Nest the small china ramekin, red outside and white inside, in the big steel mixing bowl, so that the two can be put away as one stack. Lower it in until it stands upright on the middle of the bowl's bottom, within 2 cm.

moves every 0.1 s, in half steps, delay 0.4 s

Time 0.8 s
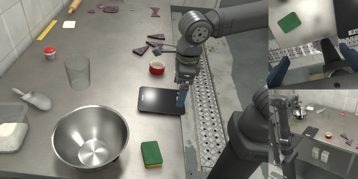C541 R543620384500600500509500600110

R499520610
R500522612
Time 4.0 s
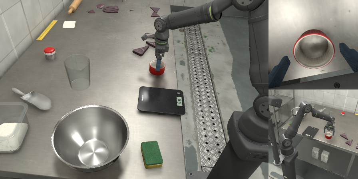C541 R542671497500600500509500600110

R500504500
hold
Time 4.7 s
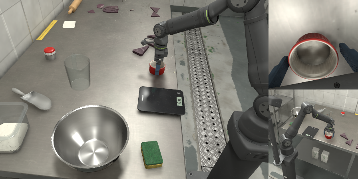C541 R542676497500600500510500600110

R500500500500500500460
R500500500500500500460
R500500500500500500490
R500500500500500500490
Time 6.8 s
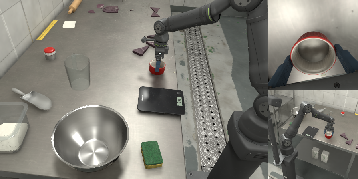C541 R541670496500600500510500600091

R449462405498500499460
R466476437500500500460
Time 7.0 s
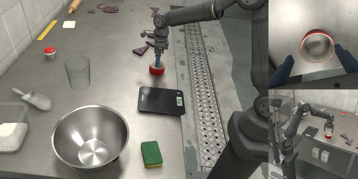C541 R539661492500600500510500600091

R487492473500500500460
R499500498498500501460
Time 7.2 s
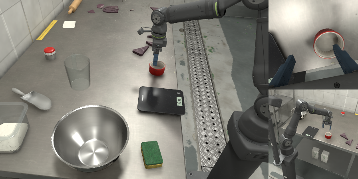C541 R535654483500600500510500600079

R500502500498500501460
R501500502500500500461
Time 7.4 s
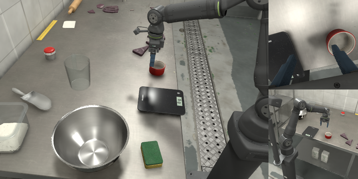C541 R531651476500600500510500600079

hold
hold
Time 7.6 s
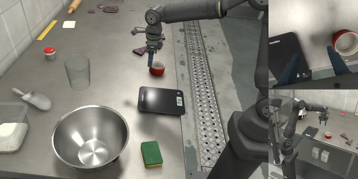C541 R528649470500600501510499600049

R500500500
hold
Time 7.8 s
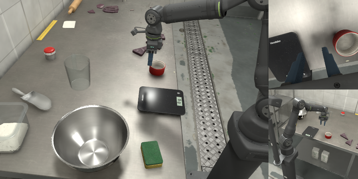C541 R527649470500600500510500600039

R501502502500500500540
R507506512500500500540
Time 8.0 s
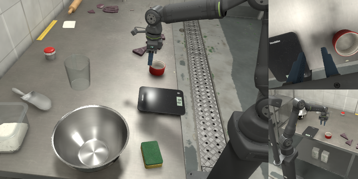C541 R528649470500600500509500600025

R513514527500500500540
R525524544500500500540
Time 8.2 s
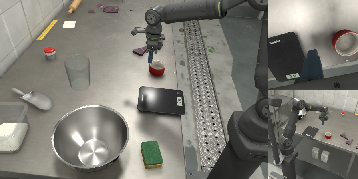C541 R528649470500600500509500600000

R533532561500500500540
R541538576500500500540
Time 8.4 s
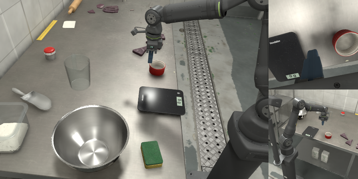C541 R528649470500600500509500600000

R541540576500500500540
R539536569500500500532
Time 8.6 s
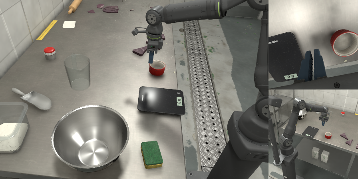C541 R529650473500600500510500600017

R530530556
R519518536
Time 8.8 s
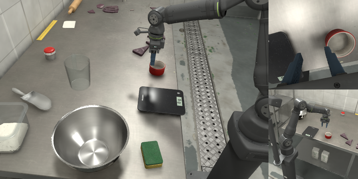C541 R532653479500600500510500600057

R511510522
hold
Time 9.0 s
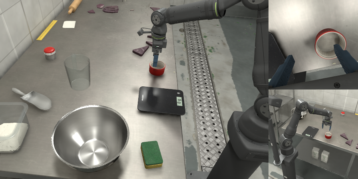C541 R536656485500600500509500600088

hold
R500500500
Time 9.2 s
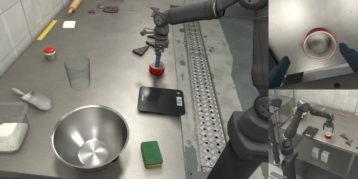C541 R540661493500600499509501600110

hold
R500504500
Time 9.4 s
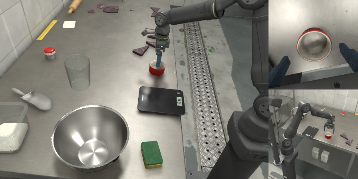C541 R542662496500600499509501600110

R498512499
R498526499
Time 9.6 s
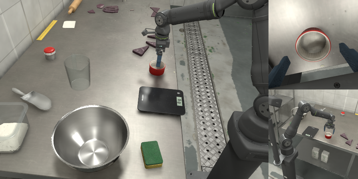C541 R542662496500600500509500600110

R500544500
R500552500
R500550500
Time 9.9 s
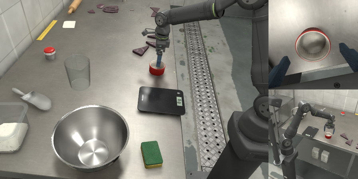C541 R542662496500600500509500600110

R500538500502500501500
R500526500
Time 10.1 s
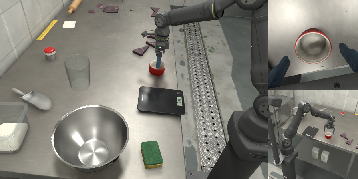C541 R541665496500600500509500600110

R501512498
R500506500
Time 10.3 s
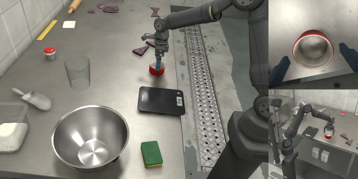C541 R541670496500600500509500600110

hold
hold
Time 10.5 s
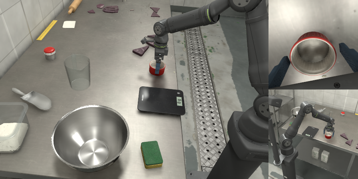C541 R541675496500600500509500600110

hold
R500500500500500500460
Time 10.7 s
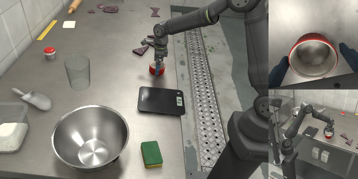C541 R541676496500600500509500600110

R500500500500500500460
R500500500500500500460
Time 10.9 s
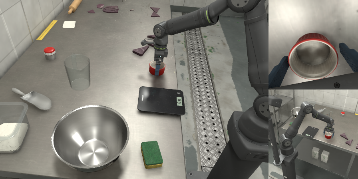C541 R541676496500600501509499600110

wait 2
R500500500500500500460
R500500500500500500490
R500500500500500500490
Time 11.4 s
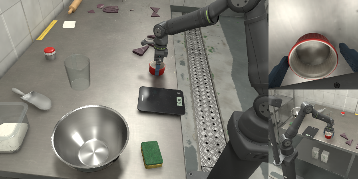C541 R541676496500600501509499600099

R500500500500500500490
hold
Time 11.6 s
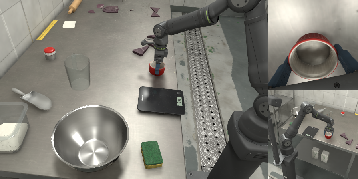C541 R541676496500600501509499600089

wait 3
R500486500
R499470498
R494442490
R489420478
R477412456
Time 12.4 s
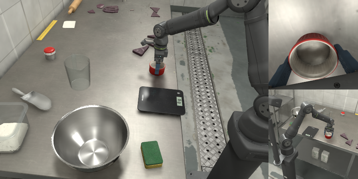C541 R541676496500600501510499600089

R466422435
R456436417
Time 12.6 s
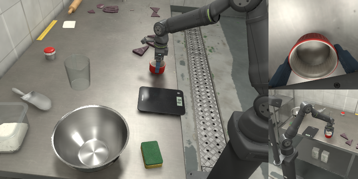C541 R541674496500600501509499600089

R452448410
R449460405
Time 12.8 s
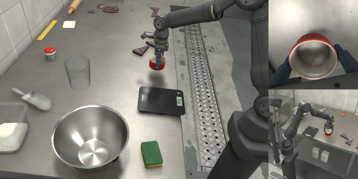C541 R540663493500600501510499600089

R449466401
R447468400
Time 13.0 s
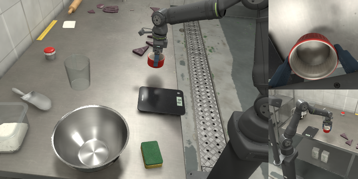C541 R536655485500600501510499600089

R447470400
R447472400
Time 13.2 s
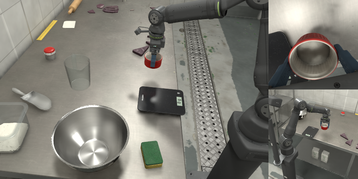C541 R531651475500600501510499600089

R447474400
R447476400
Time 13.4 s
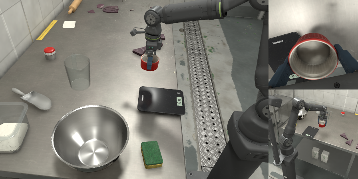C541 R525647465500600501510499600089

R447478400
R447480398
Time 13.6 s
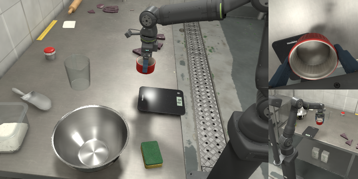C541 R520644454500600501510499600089

R447484398
R445488398
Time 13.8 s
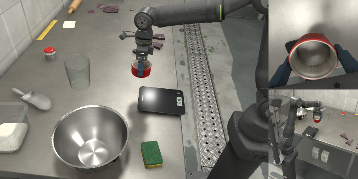C541 R514642444500600501510499600089

R445490398
R447494400
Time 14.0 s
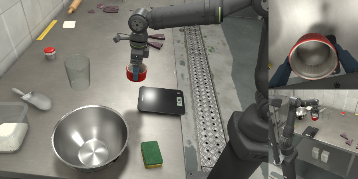C541 R508639433500600501510499600089

R447496398
R445498398498500501500
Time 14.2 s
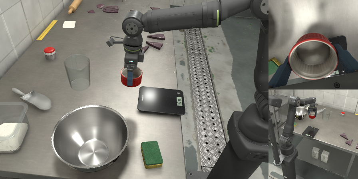C541 R503638422500600501510499600089

R445498398
R445500398
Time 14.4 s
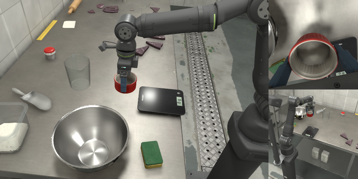C541 R497637412500600501510499600089

R447502398
R445506398
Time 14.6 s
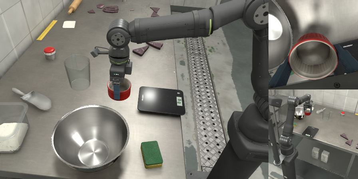C541 R491637401500600501510499600089

R447510398
R456520413
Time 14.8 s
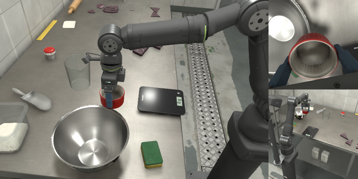C541 R485637390500600500510500600089

R465526432
R479528463
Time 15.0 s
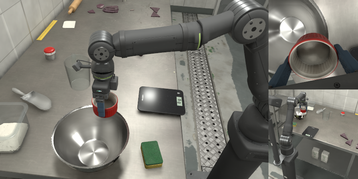C541 R480637380500600500510500600089

R490524483
R499516498
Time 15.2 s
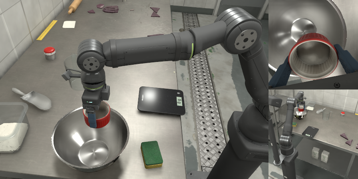C541 R474638369500600500510500600089

hold
hold
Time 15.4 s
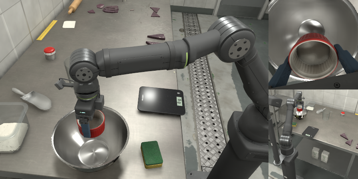C541 R471641363500600500510500600089

hold
hold
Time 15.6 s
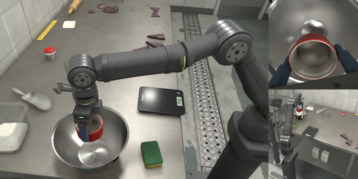C541 R470644362500600500510500600089

R499508502
R499520502
R501542502
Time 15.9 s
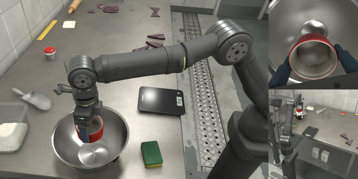C541 R471644362500600500510500600089

R501560502
R501576502
R501582502
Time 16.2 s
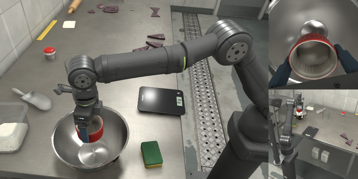C541 R471645362500600500510500600089

R500576500
R500568500
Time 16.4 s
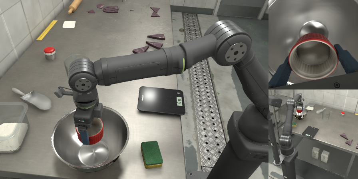C541 R471649362500600500510500600089

R500552500501500498500
R500540500
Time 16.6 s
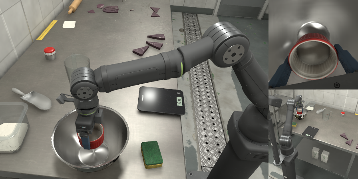C541 R471657363500600500510500600089

R500526500
R502514501
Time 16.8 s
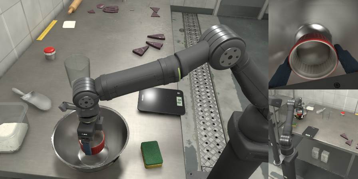C541 R471665363500600500510500600089

R500506500
hold
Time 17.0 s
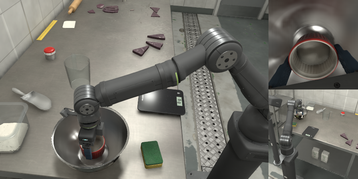C541 R471671363500600500510500600089

hold
R500502500498500499521
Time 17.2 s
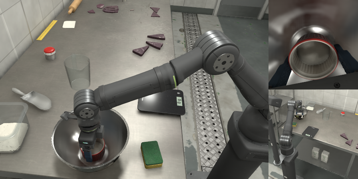C541 R471675363501600500510500600089

hold
hold
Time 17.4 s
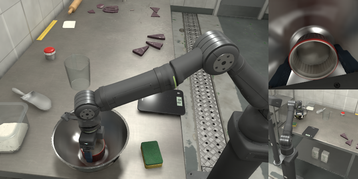C541 R471675363501600500510500600089

hold
hold
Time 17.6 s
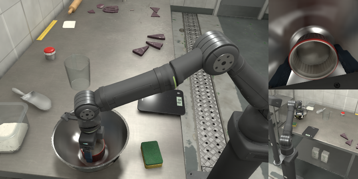C541 R471675363501600500510499600089

hold
R500494500
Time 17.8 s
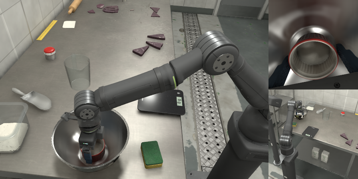C541 R471675363501600500510500600098

R500484500
R500466500
R500444500
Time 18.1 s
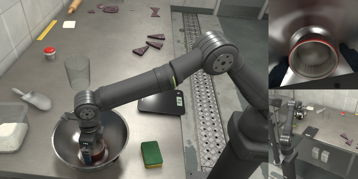C541 R471676363501600500510500600110

R500422500
R502408501
